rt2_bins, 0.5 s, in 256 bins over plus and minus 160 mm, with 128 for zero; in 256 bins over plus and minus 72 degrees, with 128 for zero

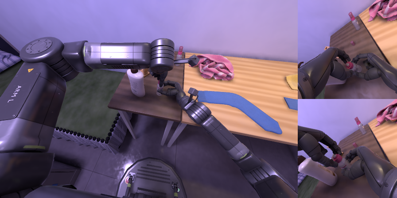R 532 9 52, 25 93 -26, 97 -26 0, 29, tips 16 24 124, 24 67 126, 6 67 125, -10 43 56, -22 42 51. L 529 16 102, -1 0 -100, -99 -13 1, 32, tips 15 -23 125, 24 -70 126, 6 -70 126, -10 -40 65, -22 -39 59. Base. Camera 163 12 459, 57 11 -81, 14 -99 -3

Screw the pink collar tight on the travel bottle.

0 128 127 128 128 128 128 219 128 128 128 128 128 128 128 128 128 128 128 128 128 128 128 128 128 128 128 127 232 171 128 128 128 128 128 128 128 128 128 128 128 129 128 128 128 128 128 128
